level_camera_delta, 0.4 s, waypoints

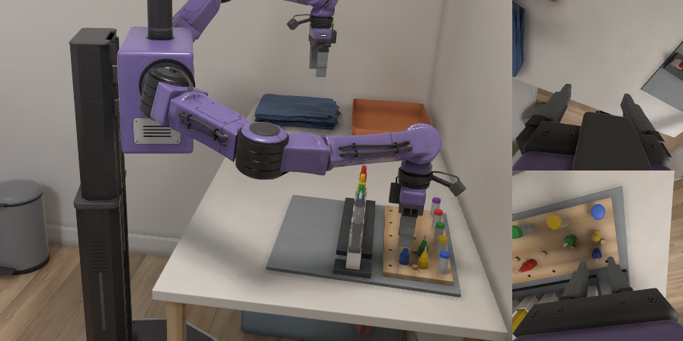R 346 617 1158, -1 100 0, -23 0 -97, 36. L 199 404 1794, 0 100 0, 11 0 -99, 94. Base. Camera 1506, 1 38 92, 100 -4 0

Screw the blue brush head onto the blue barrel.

R504543502501497499500 L499500500 B500500500
